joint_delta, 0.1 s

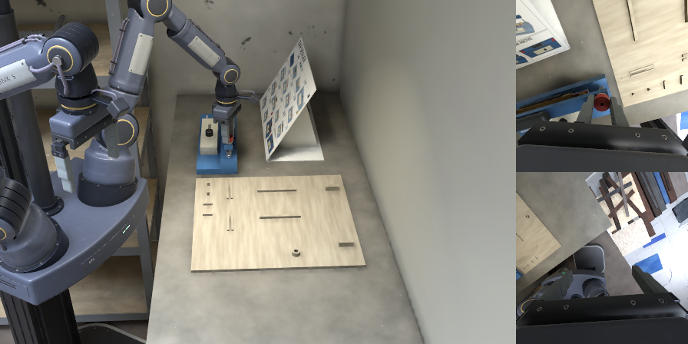R joints -19 8 3 64 -21 114 14, 380 -230 520, 0 0 -100, 0 -100 0, 110. L joints 57 11 -3 111 -14 41 -46, 225 530 134, 0 0 -100, 11 -99 0, 28. Torso joints 595. Base. Camera 1055 -919 1138, -37 74 -56, 89 45 0

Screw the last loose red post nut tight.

L543499549498485508219488 B500500500
